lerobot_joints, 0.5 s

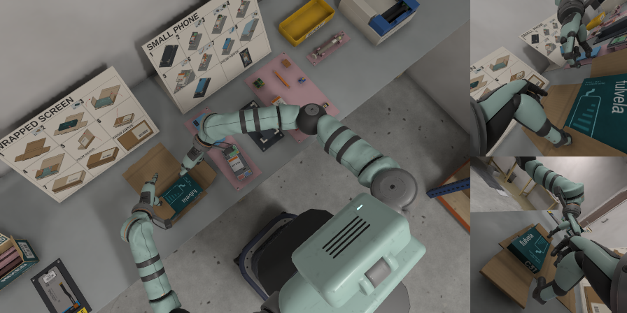R joints 76 26 -67 65 124 -55 -41, 543 66 835, 0 21 -98, 1 98 21, 30, tips 13 10 91, 13 69 92, 5 37 62. L joints 32 38 -14 93 82 -64 3, 570 191 829, 12 -30 -95, -79 55 -28, 57, tips 13 7 103, 13 -87 104, 5 -37 62. Torso joints 214. Base. Camera 247 136 1984, 19 -17 -97, -69 -72 0
{"right_j1.pos": 75.6, "right_j2.pos": 25.6, "right_j3.pos": -67.4, "right_j4.pos": 64.5, "right_j5.pos": 124.4, "right_j6.pos": -54.6, "right_j7.pos": -40.6, "right_grip.pos": 37, "right_thumb_x.pos": 12.7, "right_thumb_y.pos": 10.0, "right_thumb_z.pos": 90.9, "right_index_x.pos": 12.9, "right_index_y.pos": 68.8, "right_index_z.pos": 91.5, "right_middle_x.pos": 5.3, "right_middle_y.pos": 36.7, "right_middle_z.pos": 62.2, "left_j1.pos": 32.4, "left_j2.pos": 37.6, "left_j3.pos": -14.2, "left_j4.pos": 92.9, "left_j5.pos": 81.6, "left_j6.pos": -64.1, "left_j7.pos": 3.3, "left_grip.pos": 70, "left_thumb_x.pos": 13.3, "left_thumb_y.pos": 7.4, "left_thumb_z.pos": 102.7, "left_index_x.pos": 13.2, "left_index_y.pos": -87.3, "left_index_z.pos": 104.5, "left_middle_x.pos": 4.9, "left_middle_y.pos": -36.6, "left_middle_z.pos": 62.0, "t1.pos": 213.8, "forward.pos": 0.0, "left.pos": 0.0, "turn_left.pos": 0.0}

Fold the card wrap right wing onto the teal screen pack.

{"right_j1.pos": 70.1, "right_j2.pos": 32.6, "right_j3.pos": -64.9, "right_j4.pos": 74.7, "right_j5.pos": 123.7, "right_j6.pos": -52.1, "right_j7.pos": -41.7, "right_grip.pos": 75, "right_thumb_x.pos": 12.8, "right_thumb_y.pos": -10.0, "right_thumb_z.pos": 103.2, "right_index_x.pos": 12.6, "right_index_y.pos": 88.9, "right_index_z.pos": 103.8, "right_middle_x.pos": 5.3, "right_middle_y.pos": 36.0, "right_middle_z.pos": 61.9, "left_j1.pos": 31.2, "left_j2.pos": 36.3, "left_j3.pos": -13.5, "left_j4.pos": 91.1, "left_j5.pos": 82.4, "left_j6.pos": -61.5, "left_j7.pos": -1.9, "left_grip.pos": 67, "left_thumb_x.pos": 4.5, "left_thumb_y.pos": 4.3, "left_thumb_z.pos": 102.5, "left_index_x.pos": 13.3, "left_index_y.pos": -88.6, "left_index_z.pos": 103.4, "left_middle_x.pos": 4.9, "left_middle_y.pos": -36.6, "left_middle_z.pos": 62.2, "t1.pos": 213.0, "forward.pos": -0.1, "left.pos": -0.1, "turn_left.pos": 0.0}
